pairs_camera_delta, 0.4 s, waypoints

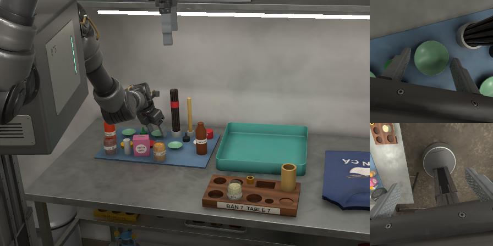R -33 -211 1275, 5 91 42, -8 42 -90, 110. L -112 34 2237, 29 71 64, 74 25 -62, 68. Base. Camera 1004, -5 -90 -42

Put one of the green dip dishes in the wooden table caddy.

R: position x=+0 y=+0 z=+0 | L: position x=+0 y=+1 z=+0 rotation rx=+0.0 ry=+0.2 rz=-0.4 grip=-13 | base forward=+0 left=+0 turn_left=+0.0
